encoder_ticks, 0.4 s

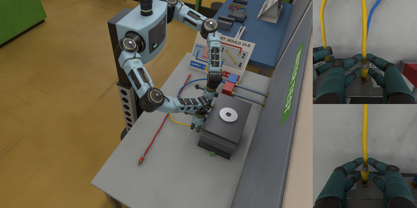R joints 62 35 -96 81 70 -66 -42, 467 -177 881, -2 0 -100, -6 100 0, 5, tips 19 -9 132, 19 12 131, -19 14 130, -19 -15 130. L joints 81 0 -111 66 92 -67 -23, 466 -35 956, -4 0 -100, -1 100 0, 5, tips 19 9 132, 19 -11 131, -19 -15 131, -19 13 130. Torso joints 863. Base. Camera 611 -926 1981, -31 56 -77, 88 47 -1
2753,2451,960,2971,2846,1293,1567,5,19,-9,132,19,12,131,-19,14,130,-19,-15,130,2966,2053,781,2795,3096,1281,1781,5,19,9,132,19,-11,131,-19,-15,131,-19,13,130,863,0,0,2048

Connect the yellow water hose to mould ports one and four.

2756,2414,971,2895,2866,1293,1522,0,19,25,107,19,-33,93,-19,-29,96,-19,28,97,2957,2019,778,2699,3127,1278,1716,0,19,-25,107,19,34,93,-19,28,97,-19,-30,96,863,0,0,2048
